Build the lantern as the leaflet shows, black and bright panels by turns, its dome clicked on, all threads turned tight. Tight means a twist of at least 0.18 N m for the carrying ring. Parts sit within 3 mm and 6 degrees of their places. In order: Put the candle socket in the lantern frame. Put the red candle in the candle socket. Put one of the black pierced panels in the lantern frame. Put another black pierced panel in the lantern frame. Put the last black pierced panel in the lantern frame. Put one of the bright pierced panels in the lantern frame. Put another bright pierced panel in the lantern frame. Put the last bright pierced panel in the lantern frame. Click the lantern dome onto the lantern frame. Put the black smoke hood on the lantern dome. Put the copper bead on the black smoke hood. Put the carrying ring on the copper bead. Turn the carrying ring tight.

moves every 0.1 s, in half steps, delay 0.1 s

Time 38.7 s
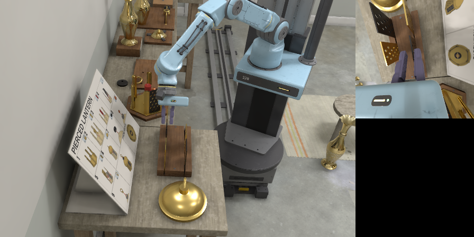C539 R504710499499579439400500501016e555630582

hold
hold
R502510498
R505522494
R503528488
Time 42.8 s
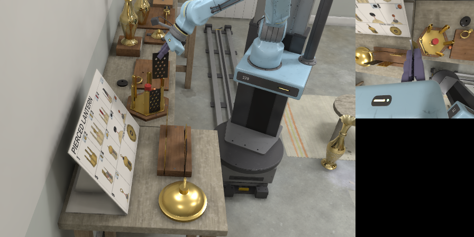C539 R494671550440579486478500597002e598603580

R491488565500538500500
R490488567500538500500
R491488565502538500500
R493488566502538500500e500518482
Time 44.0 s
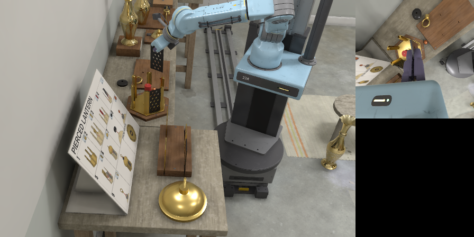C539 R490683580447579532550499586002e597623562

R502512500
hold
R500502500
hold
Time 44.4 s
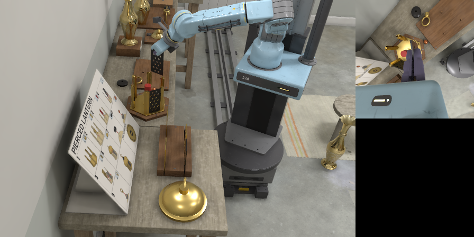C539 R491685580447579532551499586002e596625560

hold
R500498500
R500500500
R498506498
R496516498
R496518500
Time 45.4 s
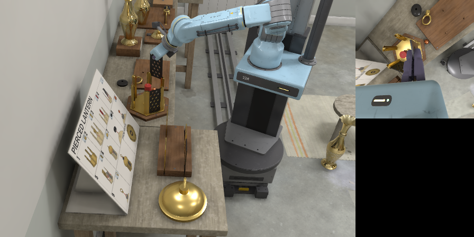C539 R490691579447579532551499586002e595628559

R500564498e485520492
R502566498e485528488
R502566498e485530488
R500554500e487526490
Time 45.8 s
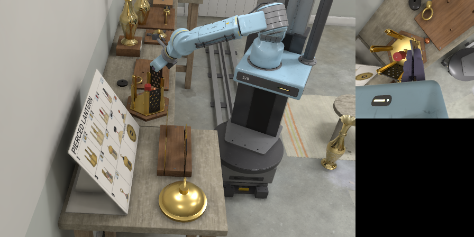C539 R490706579447579532551499586002e591634556

R500544500e489522493
R500530498e492516495
R500520498e494512495
R500510498e496506498
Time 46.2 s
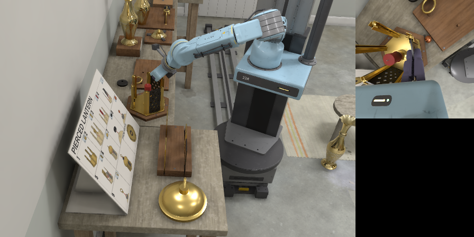C539 R490715580447579532551499586002e589638555

Re496504500
hold
hold
R498506498500500498510
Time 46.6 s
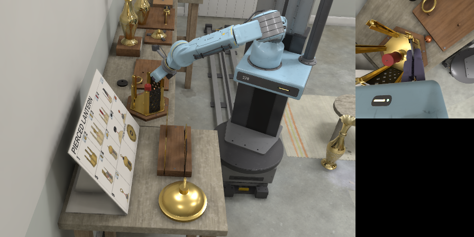C539 R490715580447579532551500586002e589638555

hold
hold
hold
R500498498
R502484502
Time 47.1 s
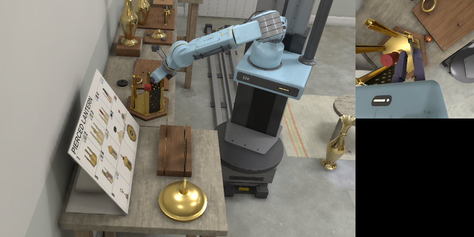C539 R490716580447579532551499586016e589638555

R503464506
R503434506
R502412502500496500500
R501400494500484500500
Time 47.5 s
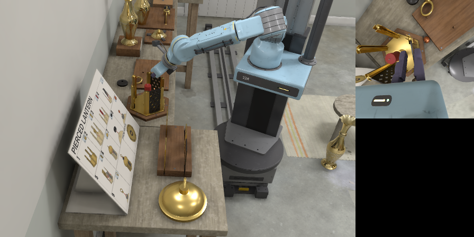C539 R491708580448579532550499586016e591634557

R502406486500470500500
R506442464500464500500
R512472443500462500500
R516494429500464500500
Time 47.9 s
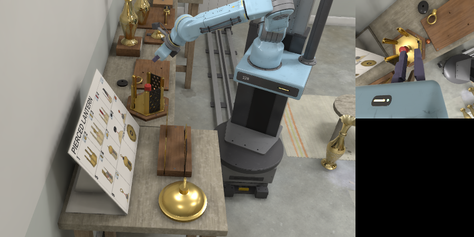C539 R492689575442579519529499596016e598617566

R516500425498462500500
R519502422498462500500
R518500426500462500500
R518502426500462500500
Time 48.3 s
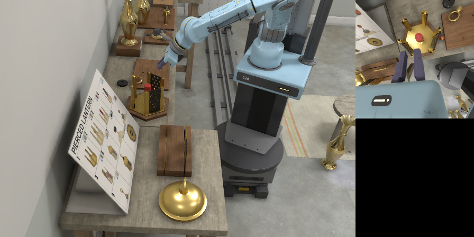C539 R495688560439579503505500600016e599613569

R518500426498462500500e487474529
R520500426498462500500e483476530
R521500424500462500500e479482526
R521502424500462500500e475488523
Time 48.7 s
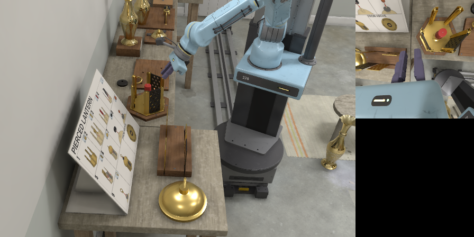C539 R500689544441579485476500597016e597608574

R520502426498462500500
R520500426498462500500
R521500424500462500500
R523502424500462500500
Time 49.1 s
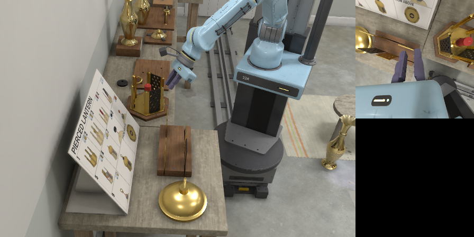C539 R504689527447579469449500586016e591606579

R523502424498460500500e469510505
R520500428498462500500e470514501
R522502426500462500500e466516500
R522500428500462500500
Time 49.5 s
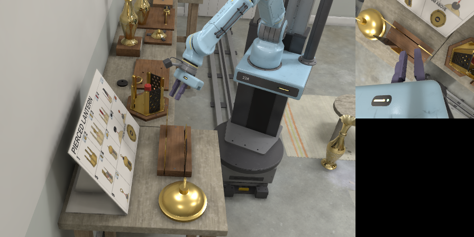C539 R510689508460579453424500565016e583609579

R524502426500462500500
R524502426498462500500
R522502428498462500500
R520504432500462500500
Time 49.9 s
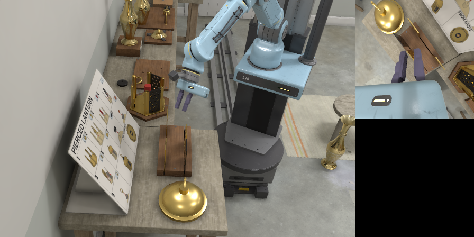C539 R515689492475578443408500540016e576616577

R521514436500462498500
R518544452500462498500
R511572473500466500500
R506578487498474500500
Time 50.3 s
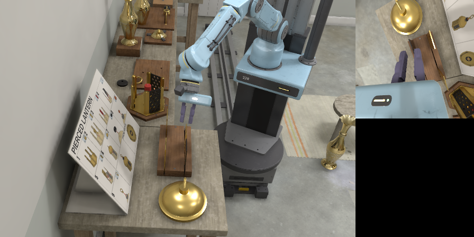C539 R519694481490579439401500516016e570625573

R502564496498482500500
R502544502
R502524500500496500500
R502510500
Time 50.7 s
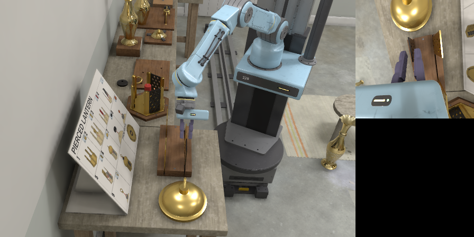C539 R520708479499579438400500502016e563634572

R498506500
hold
hold
hold
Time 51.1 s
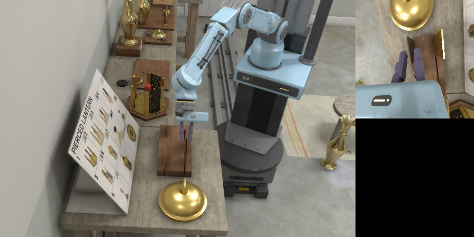C539 R520710479500579438400500501016e562635572

R504510498
R508522497
R509532491
R508532487500502500500
R508524487
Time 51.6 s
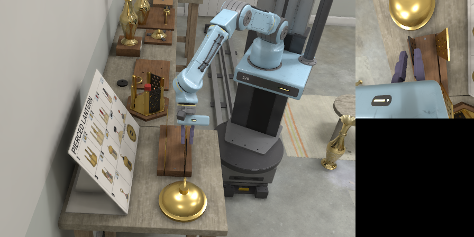C539 R521714478500579438400500501016e562637570

R505514491
R502508496
hold
hold
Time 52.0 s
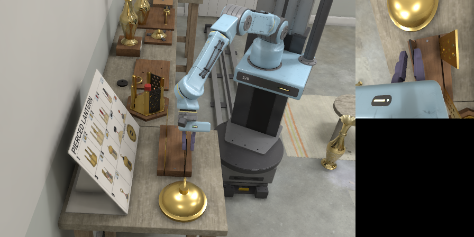C539 R522718476499579438400500502016e563640568

R500500500500500500484
hold
hold
hold
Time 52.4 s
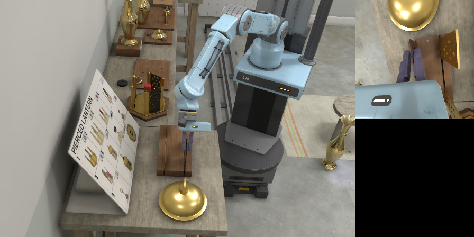C539 R522718476499579438400500502003e563640568

hold
hold
hold
hold
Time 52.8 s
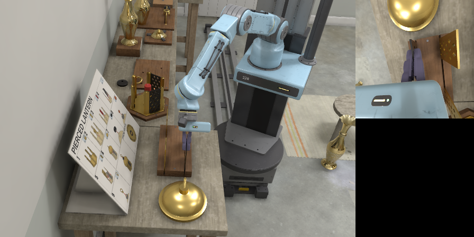C539 R522718476499579438400500501002e563640568

R500480500
R500458500
R500430500e511466513
R500412500
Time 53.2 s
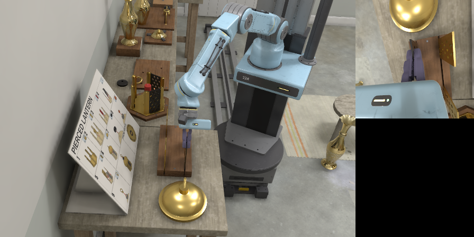C539 R523712476499579438400500501002e564635570

R500398500
R500394500
R495392506
R490400517
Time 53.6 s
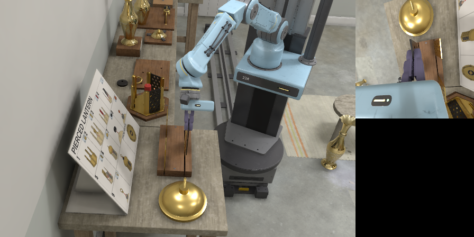C539 R522689476499579438400500501002e569626573

R473434545
R454472573
R442496588e465468560
R443502592
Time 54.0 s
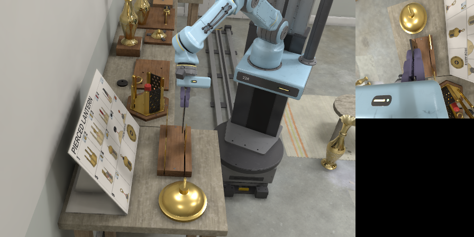C539 R515677488499579438400500502002e565618583

R443506594
R443506592500498500500
R444506590
R444506590
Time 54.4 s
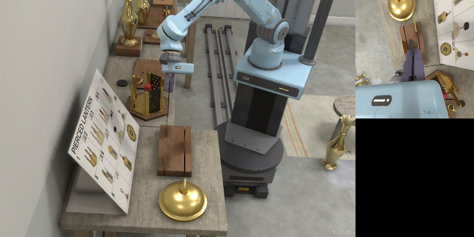C539 R502678509499578438400500501002e558614596

R446506588
R443506592
R443506592e468500555
R443506592
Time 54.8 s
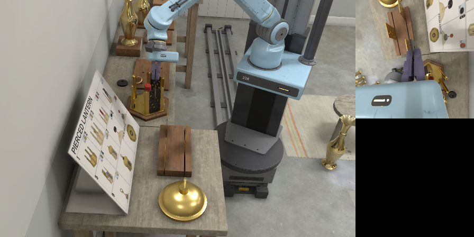C539 R491680526499578438400500501002e554613604

R441506592
R444506588
R446506588
R446506587
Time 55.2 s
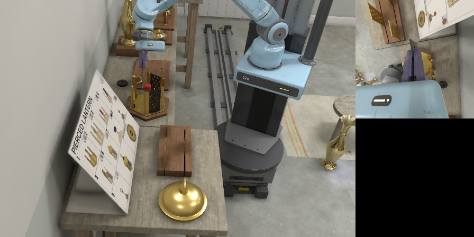C539 R477681549500578438400500501002e546615617

R456508571
R468510551
R483512526
R493512511
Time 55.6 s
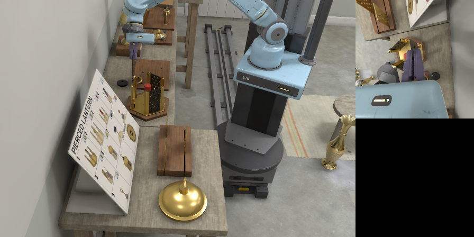C539 R469683562500578438400500501002e542618622

R500510500
R500506500
R500502500
hold
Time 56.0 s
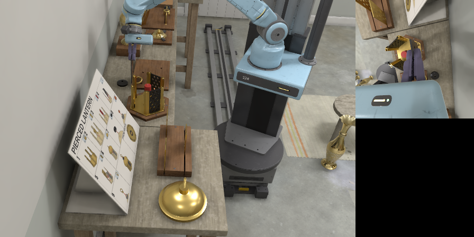C539 R468685563499579438400500501002e541619623

hold
R502508502
R506516503
R504520502
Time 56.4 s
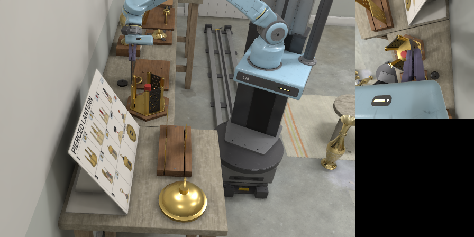C539 R469687564499579438400500501002e541619623

R502520502
R500528502
R500538500e487516505
R500552500e483522504
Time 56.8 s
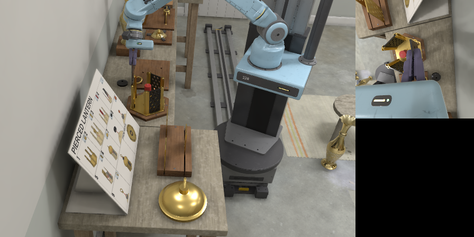C539 R469693564499579438400500501002e539621623

R500564500e482526500
R500570500e478530498
R500568500e480532498
R500558500e482528498
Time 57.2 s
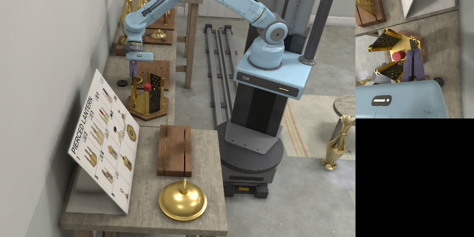C539 R469706564499579438400500501002e536626623

R500544500e486522498
R500528502e492514499
R500522502e494512499
R500512500e496506502
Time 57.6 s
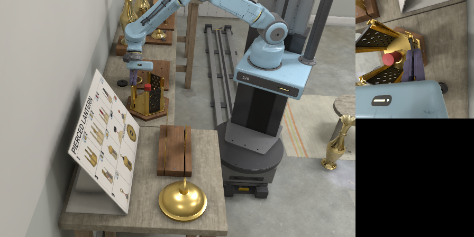C539 R469715564499579438400500501002e533631623

hold
hold
hold
R500504500500500500510
hold
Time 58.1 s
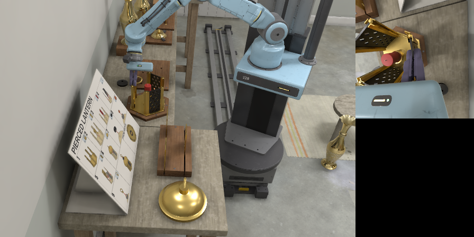C539 R469716564499579438400500501003e532632623

hold
hold
R498492500
R494478501
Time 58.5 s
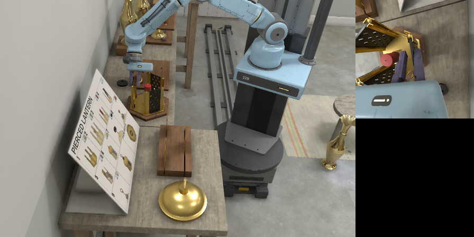C539 R468716564499579438400500501016e532632623

R492456501
R496430500
R512430483
R535454458
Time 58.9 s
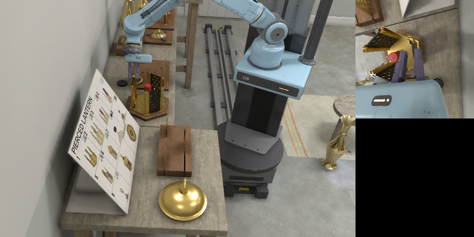C539 R468705564499579438400499501016e535628623

R554482436502500498500
R560502428
R563512425
R563516425
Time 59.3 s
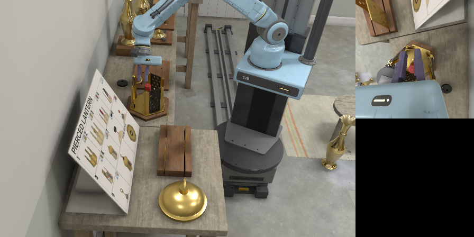C539 R481702547500579439400500501016e543620614

R563514425502500500500e524490462
R565514425
R563514427
R560514428
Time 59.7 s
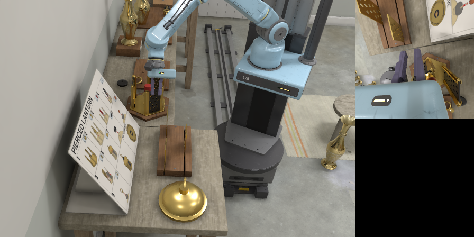C539 R495705531500580440400500501016e548618605

R551514437
R537516458502500500500
R521516476
R509514489
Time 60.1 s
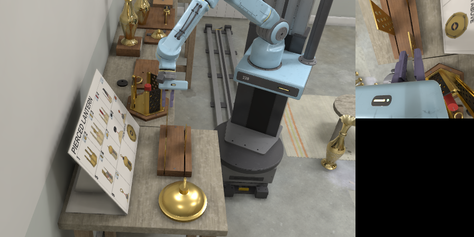C539 R504708521499580440400500501016e551619598

R502512496
hold
R500502500
hold
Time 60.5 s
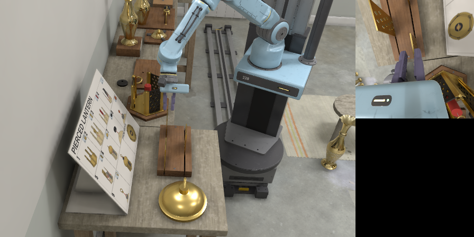C539 R504710520499580440400500501016e551620597

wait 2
R500510496
R501520492
R500528486
R500528484
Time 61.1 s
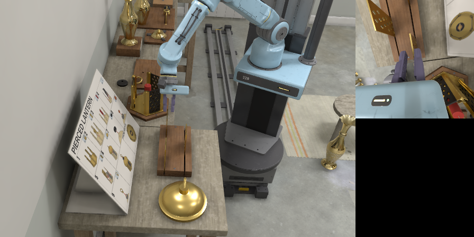C539 R504712519500580440400500501016e550622596

R504524486
R505516491
R503506494
hold
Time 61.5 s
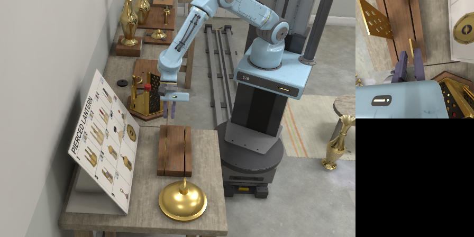C539 R505718516500580440400500501016e549625594

hold
R500500500500500500484
hold
hold
